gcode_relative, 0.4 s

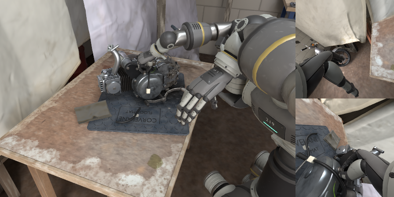R 371 -610 191, -10 -34 -93, 96 -28 0, 2, tips 12 28 105, 13 48 105, 5 37 56, -8 34 50, -18 34 45. L 469 -50 392, 0 0 -100, -100 0 0, 81, tips 13 10 103, 18 -89 104, 3 -90 105, -11 -90 102, -24 -88 86. Camera 749 296 739, -32 -74 -59, -92 40 0

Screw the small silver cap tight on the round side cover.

T1 G91 G1 X0.6 Y-0.8 Z0.0 A0.1 B0.2 C-4.0 S0.0
T1 M100 (thumb) 2.0 5.8 -2.4
T1 M100 (index) 1.2 -3.2 -1.4
T1 M100 (middle) 0.1 0.6 -1.4
T1 M100 (ring) -0.9 1.3 -1.8
T1 M100 (little) -0.2 1.2 -0.9
